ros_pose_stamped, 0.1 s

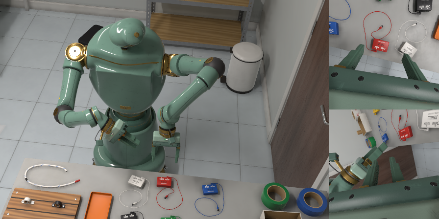R 589 116 211, 17 85 -50, -11 -49 -87, 26. L 613 247 161, 37 1 -93, 5 -100 1, 87. Camera 1660 275 1533, -70 -3 -71, -10 99 5
right_pose: {position: {x: 0.5893, y: 0.1162, z: 0.2107}, orientation: {x: -0.861, y: 0.090, z: -0.047, w: 0.498}}
right_gripper: {position: 0.0257}
left_pose: {position: {x: 0.6130, y: 0.2470, z: 0.1614}, orientation: {x: -0.982, y: -0.027, z: -0.187, w: 0.001}}
left_gripper: {position: 0.0868}

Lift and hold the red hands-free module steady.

right_pose: {position: {x: 0.5891, y: 0.1156, z: 0.1924}, orientation: {x: -0.861, y: 0.090, z: -0.047, w: 0.499}}
left_pose: {position: {x: 0.6130, y: 0.2465, z: 0.1425}, orientation: {x: -0.983, y: -0.027, z: -0.180, w: 0.002}}
